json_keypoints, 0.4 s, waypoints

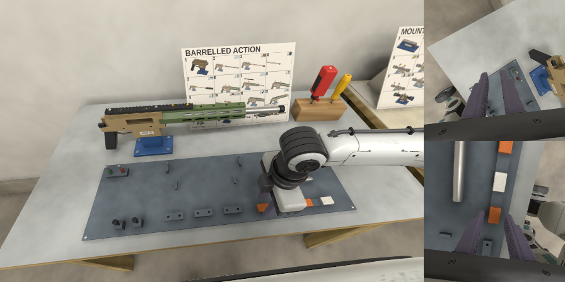R 306 -175 847, 0 0 -100, -100 -1 0, 38. L 352 400 1064, 31 0 -95, 89 -34 29, 22. Base. Head -6 51. Camera 146 -8 1344, 63 -7 -78, -10 -99 0
{"right": {"points": [305.9, -174.5, 967.3, 334.8, -174.6, 847.3, 277.1, -174.9, 847.2]}, "left": {"points": [314.0, 400.0, 1178.0, 370.3, 392.5, 1070.2, 332.7, 407.0, 1057.8]}, "base": [0.0, 0.0, 0.000], "head": [-0.103, 0.888]}

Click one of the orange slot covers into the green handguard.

{"right": {"points": [306.1, -174.6, 947.7, 335.3, -174.6, 827.8, 277.6, -175.0, 827.7]}, "left": {"points": [313.8, 399.8, 1178.2, 370.1, 392.3, 1070.4, 332.6, 406.8, 1058.0]}}
